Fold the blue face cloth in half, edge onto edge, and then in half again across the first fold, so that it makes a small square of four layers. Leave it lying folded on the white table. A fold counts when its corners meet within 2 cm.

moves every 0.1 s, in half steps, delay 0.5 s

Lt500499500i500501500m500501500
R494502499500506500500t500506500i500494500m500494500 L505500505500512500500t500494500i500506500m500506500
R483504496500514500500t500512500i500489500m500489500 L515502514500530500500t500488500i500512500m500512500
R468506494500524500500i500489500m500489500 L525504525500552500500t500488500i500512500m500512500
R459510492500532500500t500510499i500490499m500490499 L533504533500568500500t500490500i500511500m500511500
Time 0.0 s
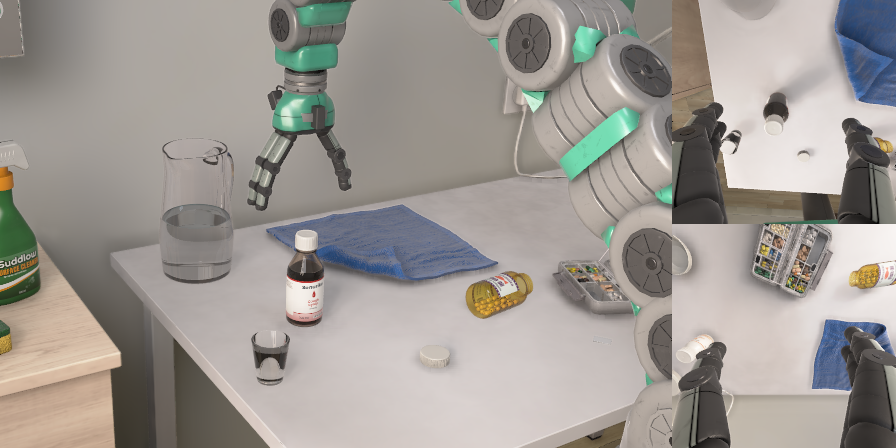C522 R610598618500600500417500444126t500425646i512574647m488574647e644500573 L494612566500600500583500556126t500575645i512426647m488426647e528521518

R455514491500536500500t500507500i500489500m500489500 L536506536500576500500t500493500i500511500m500511500
R453516490500538500500t500506500i500489500m500489500 L538508537500578500500t500495500i500511500m500511500
R452516492500538500500t500505500i500488500m500488500 L538510537500580500500t500495500i500511500m500511500
R454518493500538500500t500506500i500489500m500489500 L538510537500580498500t500494500i500511500m500511500
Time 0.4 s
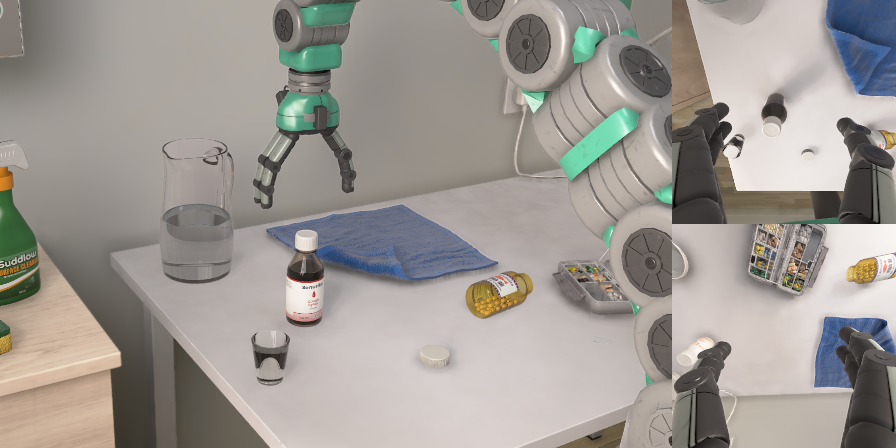C522 R607599618500600500413500450115t500433646i512566647m488566647e642500573 L496612568500600500590500543115t500567646i512435647m488435647e529521518

R456520493500538502500t500507500i500489500m500489500 L538510537500580498500t500493500i500511500m500511500
R456524493500538502500t500508500i500488500m500488500 L538510537500580500500t500492500i500511500m500511500
R458526494502538500500t500509500i500488500m500488500 L536510538500580500500t500491500i500512500m500512500
R461530492502538500500t500509500i500488500m500488500 L534512538500578500500t500491500i500512500m500512500
